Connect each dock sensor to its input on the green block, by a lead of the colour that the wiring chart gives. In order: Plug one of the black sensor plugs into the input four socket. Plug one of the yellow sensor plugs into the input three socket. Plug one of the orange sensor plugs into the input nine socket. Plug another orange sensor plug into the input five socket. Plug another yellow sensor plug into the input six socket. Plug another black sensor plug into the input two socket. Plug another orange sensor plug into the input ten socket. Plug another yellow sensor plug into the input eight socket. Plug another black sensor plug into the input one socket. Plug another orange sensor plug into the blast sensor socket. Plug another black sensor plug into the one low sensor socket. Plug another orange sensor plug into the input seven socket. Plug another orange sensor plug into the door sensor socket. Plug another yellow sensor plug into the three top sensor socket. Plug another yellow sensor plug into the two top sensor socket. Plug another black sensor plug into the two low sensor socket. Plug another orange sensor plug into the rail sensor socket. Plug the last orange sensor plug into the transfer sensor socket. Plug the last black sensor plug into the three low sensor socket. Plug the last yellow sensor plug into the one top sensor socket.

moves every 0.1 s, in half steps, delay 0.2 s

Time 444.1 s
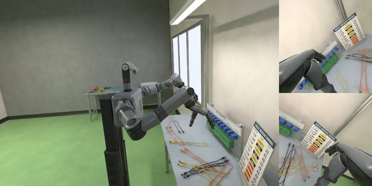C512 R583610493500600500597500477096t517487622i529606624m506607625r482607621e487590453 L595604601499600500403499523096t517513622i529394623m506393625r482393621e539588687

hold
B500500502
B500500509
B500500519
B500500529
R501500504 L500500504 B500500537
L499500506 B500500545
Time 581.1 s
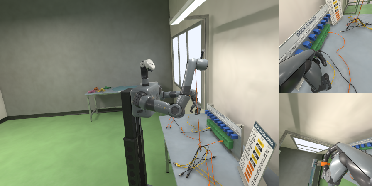C512 R607527601459488591581541542000t515533607i525555609m506545564r486543556e556597526 L625663682456590500433467567012t517474607i526434609m506456575r487459567e549618732

R499498498 L501500497 B500500525
hold
R500500492 L500498494
hold
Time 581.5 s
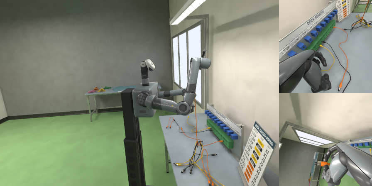C512 R609527616448488584575541552000t515533607i525555609m506545564r486543556e568597535 L616663698456590494425468558012t517474607i526434609m506456575r487459567e534618738

hold
hold
hold
hold
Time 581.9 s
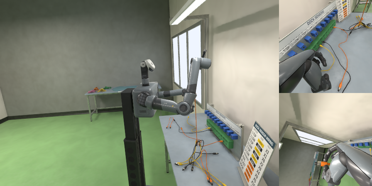C512 R609527614448488584575541552000t515533607i525555609m506545564r486543556e568597535 L616662697456590494425467558012t517474607i526434609m506456575r487459567e535618738

hold
hold
hold
hold
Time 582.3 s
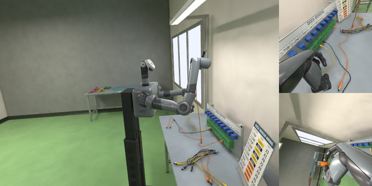C512 R609527615448488584575541552000t515533607i525555609m506545564r486543556e568597535 L617663697456590494425467558012t517474607i526434609m506456575r487459567e535618738

hold
hold
hold
hold
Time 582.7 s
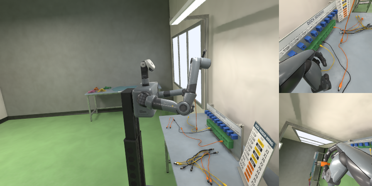C512 R609527615448488584575541552000t515533607i525555609m506545564r486543556e568597535 L616663697456590494425467558012t517474607i526434609m506456575r487459567e535618738

hold
hold
hold
hold
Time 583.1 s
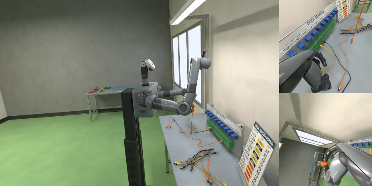C512 R609527615448488584575541552000t515533607i525555609m506545564r486543556e568597535 L616663697456590494425467558012t517474607i526434609m506456575r487459567e535618738

hold
hold
hold
hold
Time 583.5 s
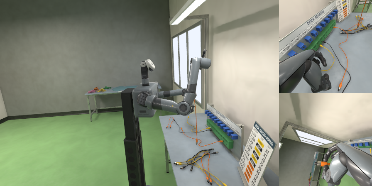C512 R609527615448488584575541552000t515533607i525555609m506545564r486543556e568597535 L616663697456590494425467558012t517474607i526434609m506456575r487459567e535618738

hold
hold
hold
hold
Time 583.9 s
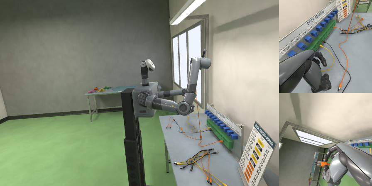C512 R609527615448488584575541552000t515533607i525555609m506545564r486543556e568597535 L616663697456590494425467558012t517474607i526434609m506456575r487459567e535618738

hold
hold
hold
hold
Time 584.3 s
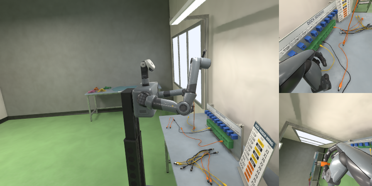C512 R609527615448488584575541552000t515533607i525555609m506545564r486543556e568597535 L616663697456590494425467558012t517474607i526434609m506456575r487459567e535618738

hold
hold
hold
hold
